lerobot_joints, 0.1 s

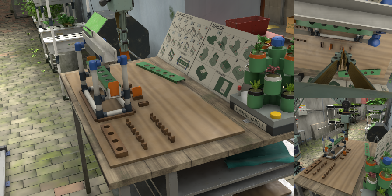R joints -12 40 83 0 56 12, 881 180 235, 1 0 -100, 0 100 0, 3. Torso joints 153. Base. Camera 476 -1287 628, 29 87 -39, 93 -35 -7
{"j1.pos": -12.0, "j2.pos": 39.6, "j3.pos": 83.5, "j4.pos": -0.2, "j5.pos": 56.5, "j6.pos": 12.0, "grip.pos": 2, "t1.pos": 152.8, "forward.pos": 0.0, "left.pos": 0.0, "turn_left.pos": 0.0}

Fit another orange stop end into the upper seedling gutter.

{"j1.pos": -13.3, "j2.pos": 37.1, "j3.pos": 81.7, "j4.pos": -0.1, "j5.pos": 61.4, "j6.pos": 13.3, "grip.pos": 0, "t1.pos": 152.8, "forward.pos": 0.0, "left.pos": 0.0, "turn_left.pos": 0.0}
